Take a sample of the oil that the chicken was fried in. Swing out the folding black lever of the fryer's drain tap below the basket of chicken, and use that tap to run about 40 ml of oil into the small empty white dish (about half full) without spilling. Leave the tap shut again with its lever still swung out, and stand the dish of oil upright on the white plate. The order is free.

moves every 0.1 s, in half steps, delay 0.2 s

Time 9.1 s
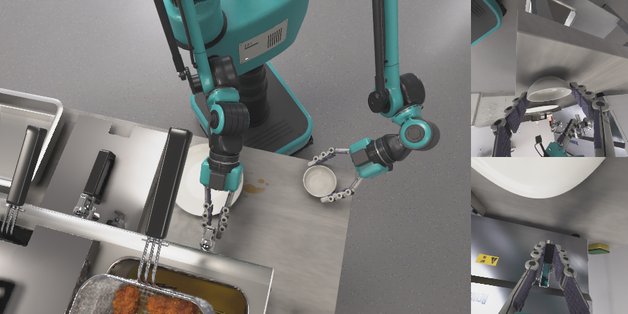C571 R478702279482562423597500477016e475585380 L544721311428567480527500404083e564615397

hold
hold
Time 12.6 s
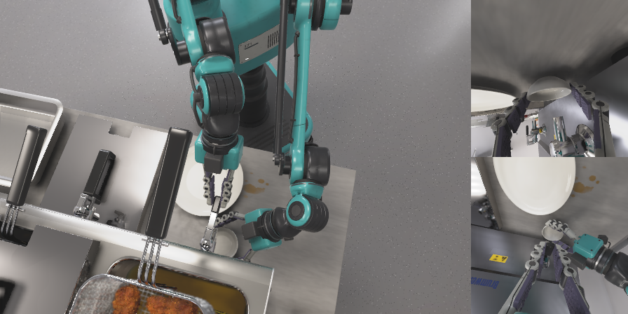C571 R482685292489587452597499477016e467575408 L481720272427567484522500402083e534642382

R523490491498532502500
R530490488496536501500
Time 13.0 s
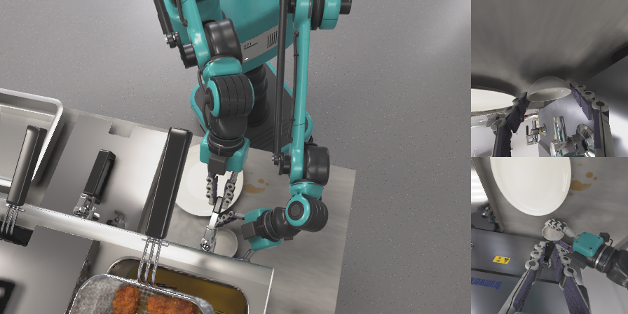C571 R484685292484587454594500467016e468575405 L481720272427567484522500402083e534642382

R517490490496522499500
hold
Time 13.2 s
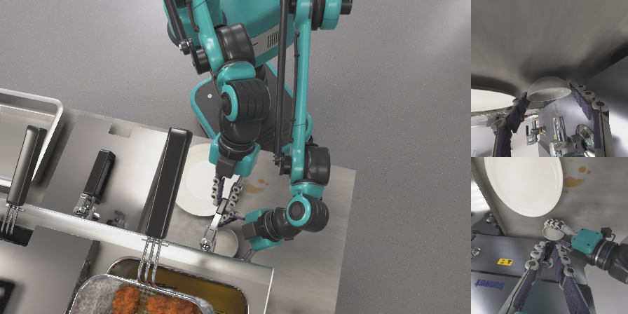C571 R486685291479587455591501459016e470576402 L481720271427567484522500402083e534642382

hold
hold
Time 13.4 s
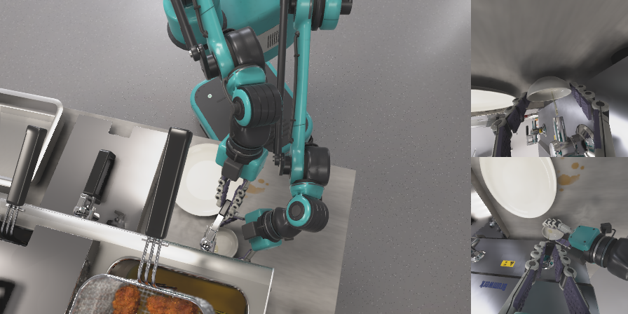C571 R488685290475587458587501450016e472577400 L481720272427567484522500402083e534642382

hold
hold
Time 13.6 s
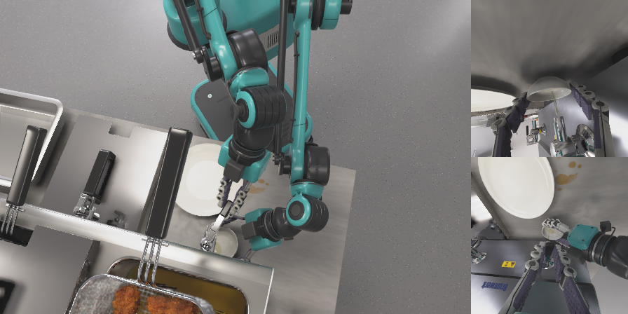C571 R488685290474587458586501448016e472577400 L481720272427567484522500402083e534642382

hold
hold
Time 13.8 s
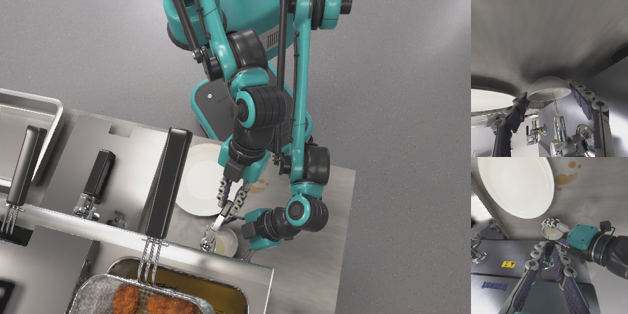C571 R488685290474587458586501448016e472577400 L481720272427567484522500402083e534642382

hold
hold
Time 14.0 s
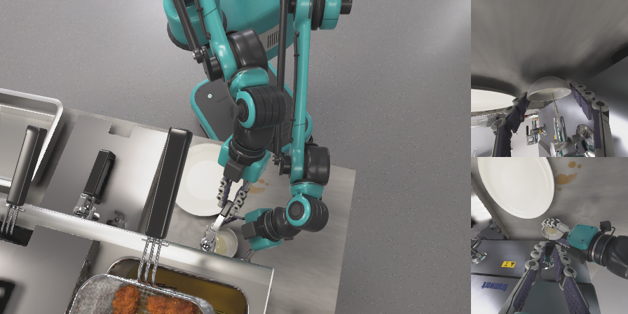C571 R488685290474587458586501448016e472577400 L481720272427567484522500402083e534642382

hold
hold
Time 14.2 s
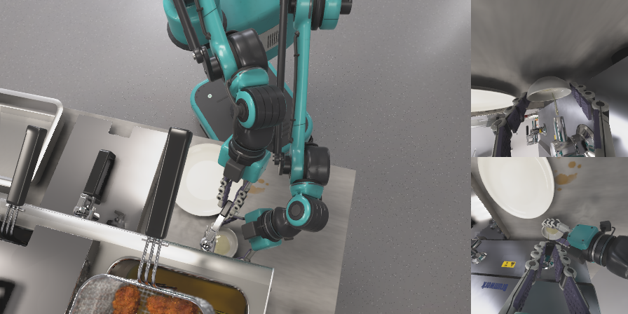C571 R488685290474587458586501448016e472577400 L481720272427567484522500402083e534642382

hold
hold
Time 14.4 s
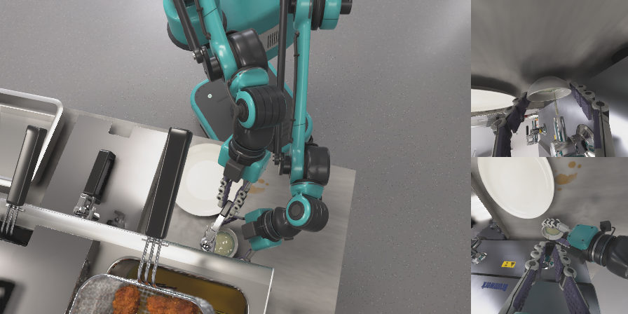C571 R488685290474587458586501448016e472577400 L481720272427567484522500402083e534642382

hold
hold
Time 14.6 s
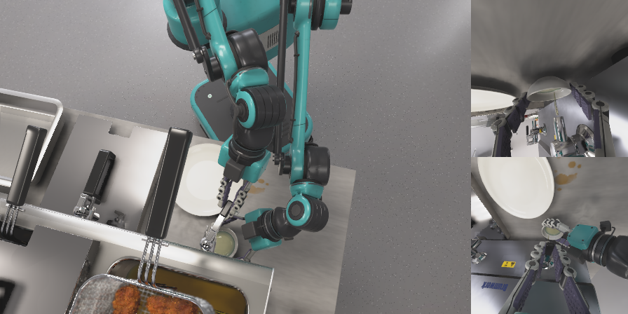C571 R488685290474587458586501448016e472577400 L481720272427567484522500402083e534642382

hold
hold
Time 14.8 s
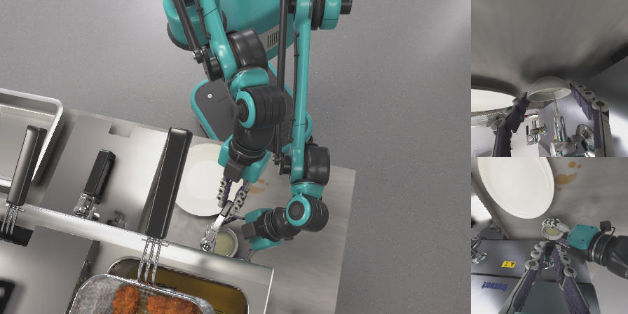C571 R488685290474587458586501448016e472577400 L481720272427567484522500402083e534642382

hold
hold
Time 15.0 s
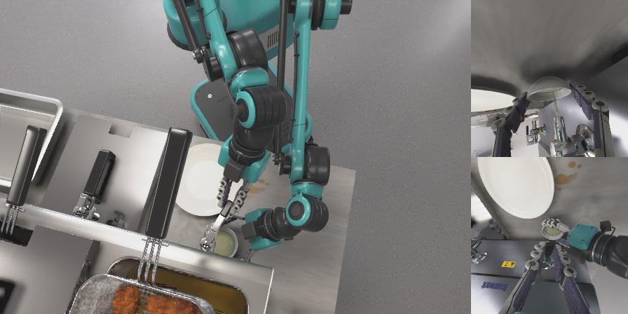C571 R488685290474587458586501448016e472577400 L481720272427567484522500402083e534642382

hold
hold
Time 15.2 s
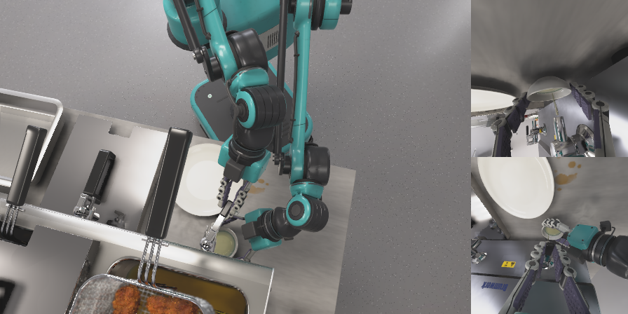C571 R488685290474587458586501448016e472577400 L481720272427567484522500402083e534642382

hold
hold
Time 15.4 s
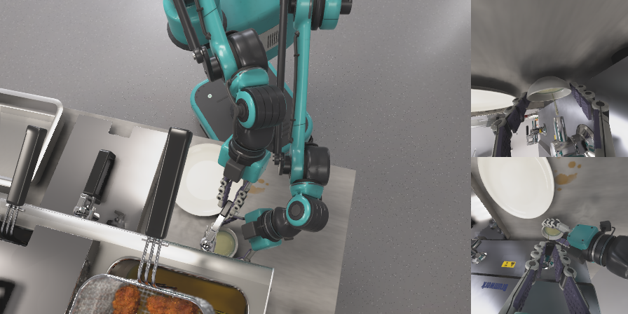C571 R488685290474587458586500448016e472577400 L481720272427567484522500402083e534642382

hold
hold
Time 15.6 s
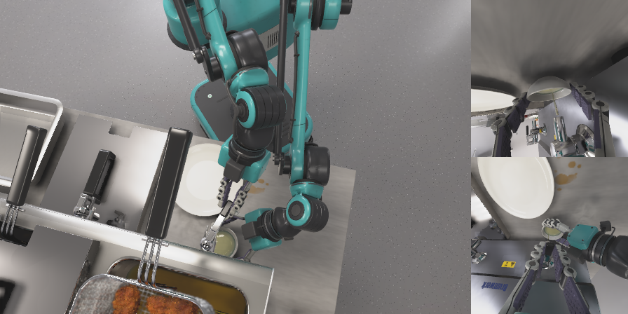C571 R488685290474587458586500448016e472577400 L481720272427567484522500402083e534642382

hold
hold
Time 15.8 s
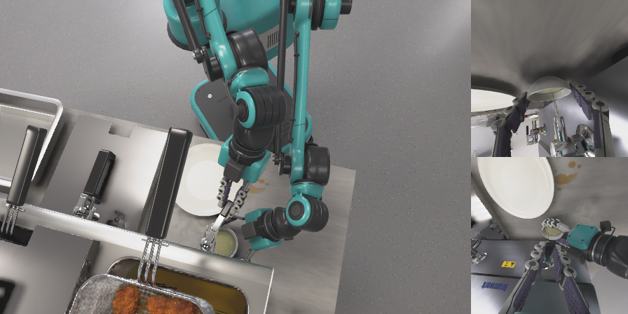C571 R488685290474587458586500448016e472577400 L481720272427567484522500402083e534642382

hold
hold
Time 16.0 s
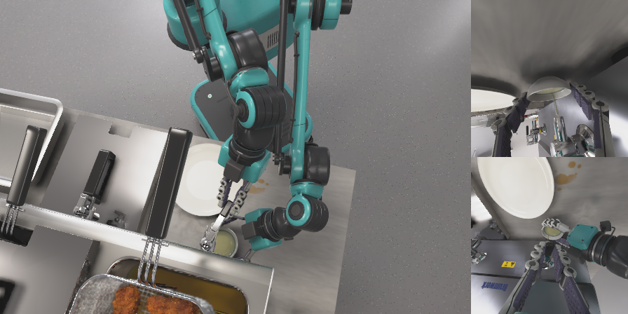C571 R488685290474587458586500448016e472577400 L481720272427567484522500402083e534642382

hold
hold
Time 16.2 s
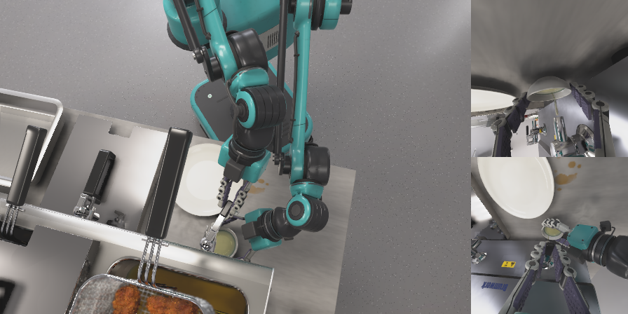C571 R488685290474587458586500448016e472577400 L481720272427567484522500402083e534642382

hold
hold
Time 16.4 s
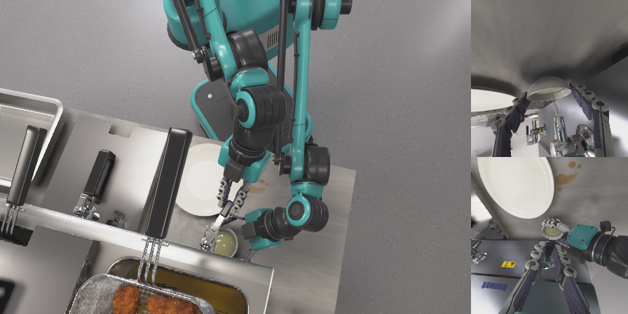C571 R488685290474587458586500448016e472577400 L481720272427567484522500402083e534642382

hold
hold
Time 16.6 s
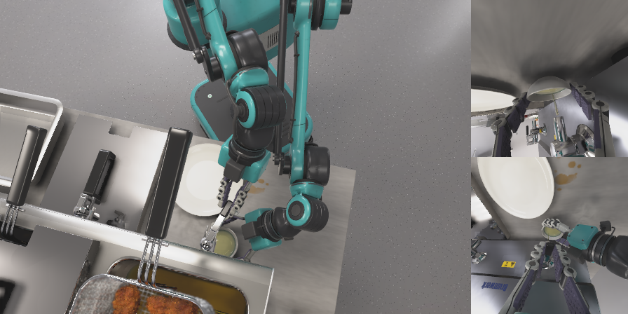C571 R488685290474587458586500448016e472577400 L481720272427567484522500402083e534642382

hold
hold
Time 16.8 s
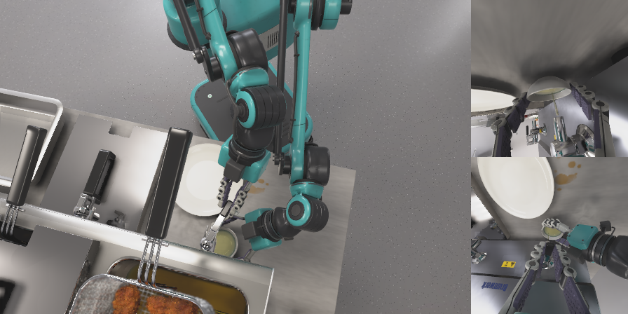C571 R488685290474587458586500448016e472577400 L481720272427567484522500402083e534642382

R496490501498492500500
R489490505498484500500
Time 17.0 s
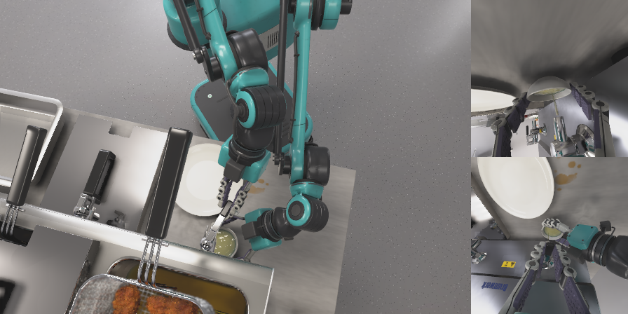C571 R488685290474587458586500448016e472577400 L481720272427567484522500402083e534642382

R479490509498472500500
R472490512498464502500
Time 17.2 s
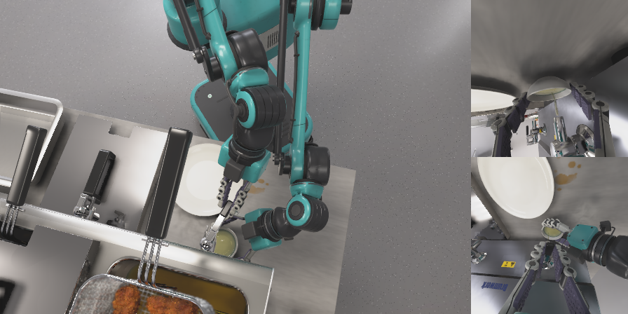C571 R488685290474587458586500448016e472577400 L481720272427567484522500402083e534642382

R468490512498462502500
R468490510496464501500
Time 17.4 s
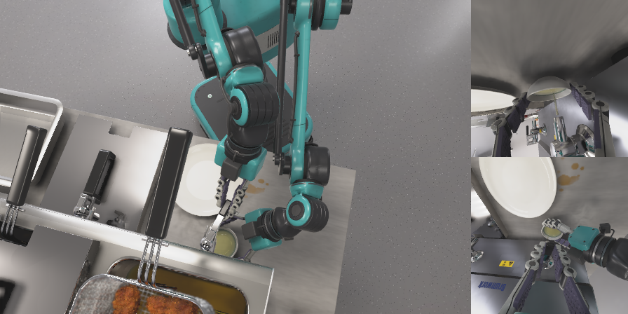C571 R487685290478587456589500454016e471576402 L481720272427567484522500402083e534642382

R475490507496472501500
R483490504498482502500
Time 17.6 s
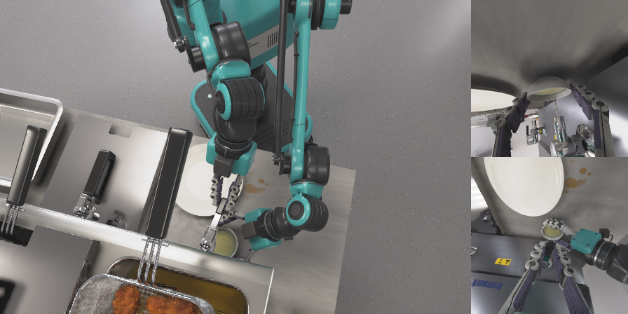C571 R485685292484587454594499465016e469575405 L481720272427567484522500402083e534642382

R492490503497492504500
R494490501497496504500
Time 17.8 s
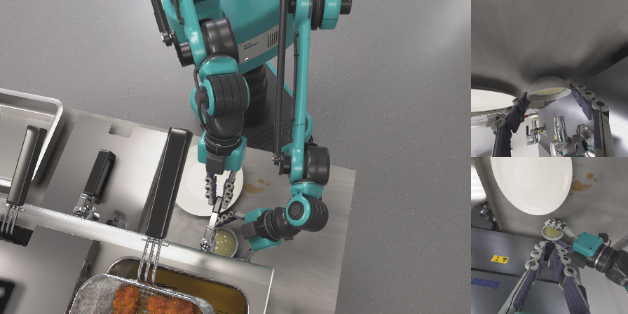C571 R482685292488587452597499475016e467575407 L481720272427567484522500402083e534642382

hold
L499494504
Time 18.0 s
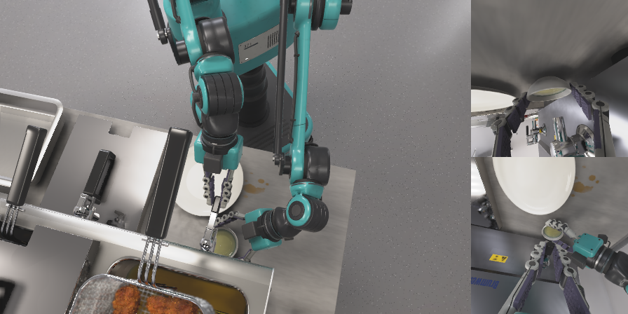C571 R482685292489587452597499477016e467575408 L482720272427567484522501402083e534642382

hold
hold
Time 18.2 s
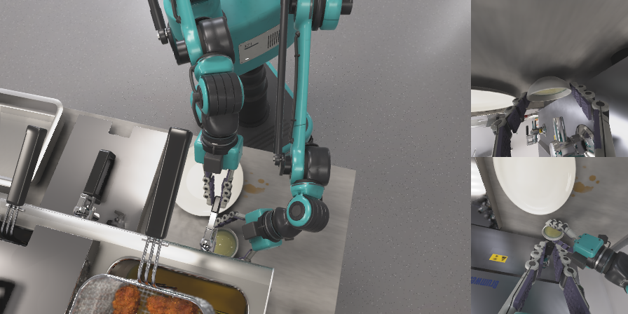C571 R482685292489587452597499477016e467575408 L482720272427567484522501402083e534642382

R494490501497496504519
hold
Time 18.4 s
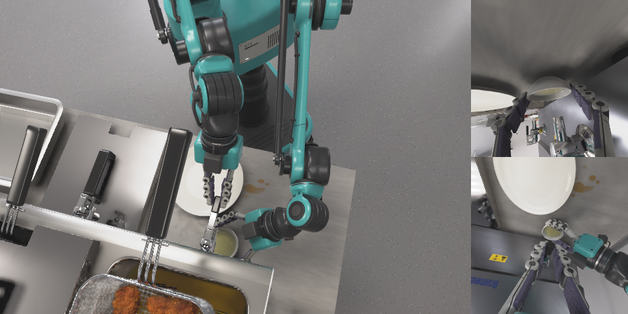C571 R482685292490587452597499477016e467575408 L482720272427567484522501402083e534642382

hold
hold
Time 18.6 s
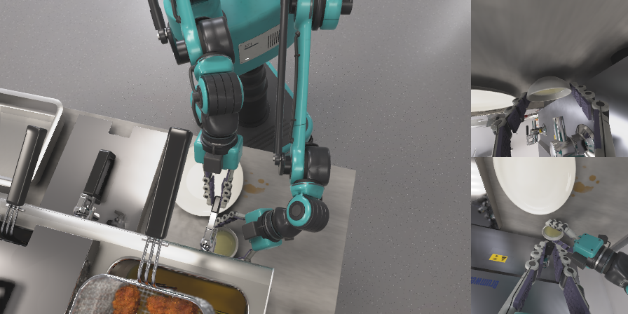C571 R482685292490587452597499477018e467575408 L482720272427567484522501402083e534642382

R505494507500500500504 L502494502
R506490513 L502490502
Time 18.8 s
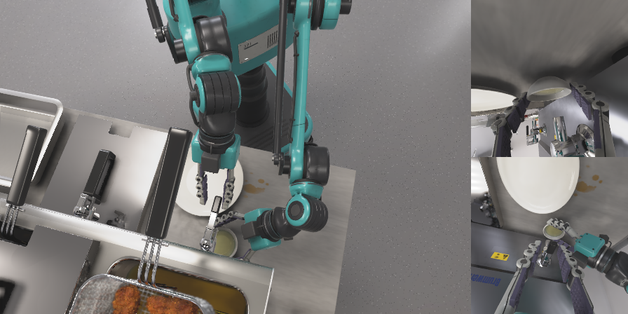C571 R480684292489587451598500478036e467575409 L481720272427567484522500402083e534642382

R503480525500500500514 L501484504
R499468538 L501478508
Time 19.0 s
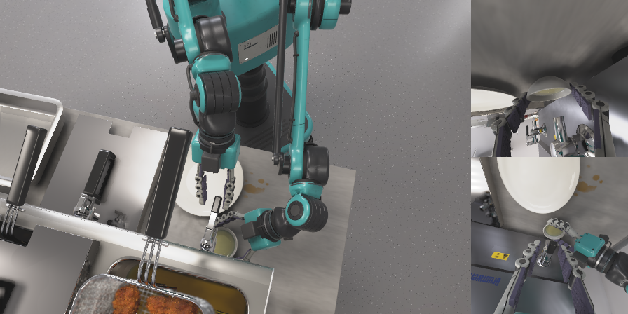C571 R481684292489587451598500479039e467575409 L481720272427567484522500402083e534642382

R488452549500500500530 L504474517
R472436557 L507474527
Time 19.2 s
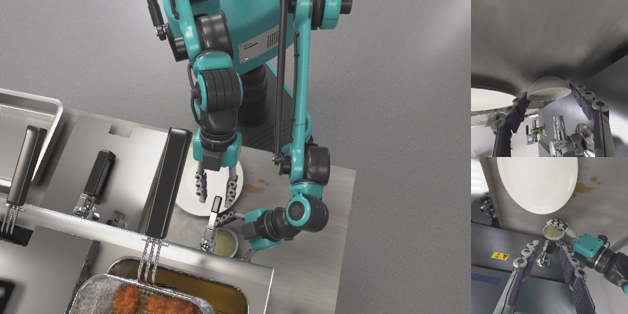C571 R481683294489587451598500478051e466574410 L481719271427567484522501402083e534642382

R456424557500500500540 L507476537
R447422554498500500525 L506482547
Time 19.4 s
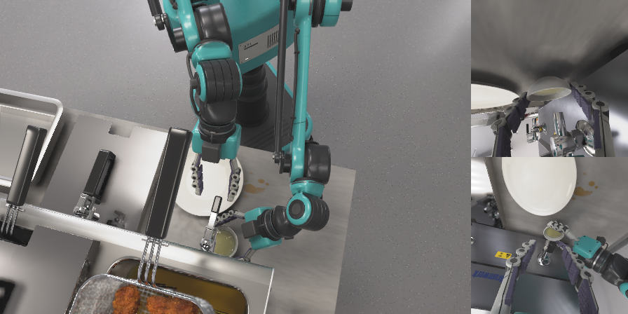C571 R481680297489587451598500479065e465574416 L481718272427567484522501402083e534640382

R448432544498500500524 L501486557
R457448533 L494490564
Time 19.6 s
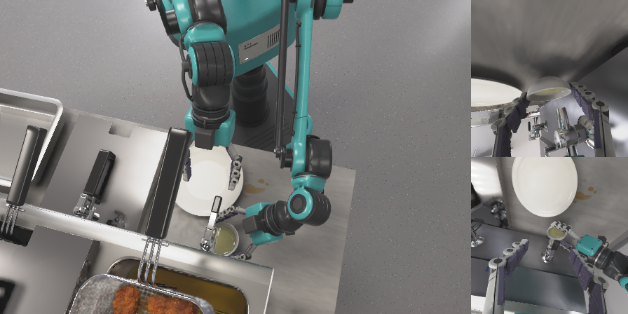C571 R479676301489587452598500479084e463573425 L482716274427567484522500402083e535635384

R473466519 L485492569
R487480510 L478494572
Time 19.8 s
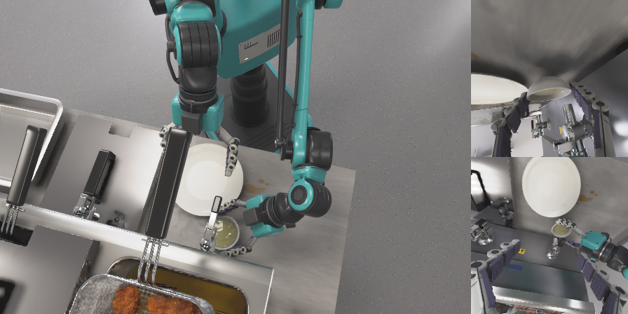C571 R473668306490587451598500479116e461574433 L482715279427567483522500403083e535630385

L474496573
L472496577
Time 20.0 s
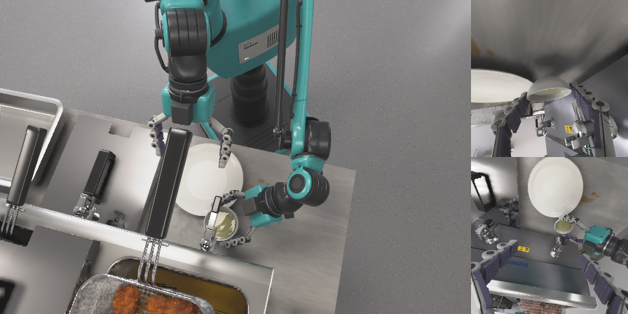C571 R470665308490587451598499479116e461575438 L481715285427566483522500403083e534625388

L470496577
L470496577
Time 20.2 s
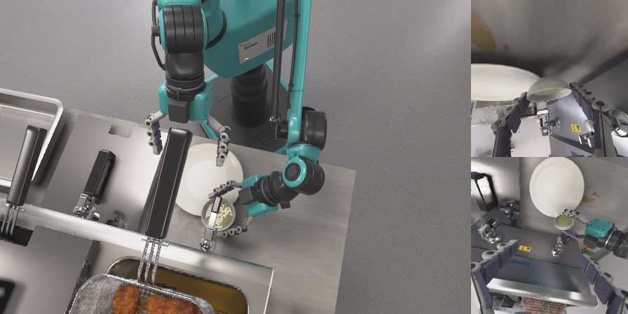C571 R470664308490587451598500479116e461575439 L479714290427567483522500403083e533620390

L470496575
L472498573
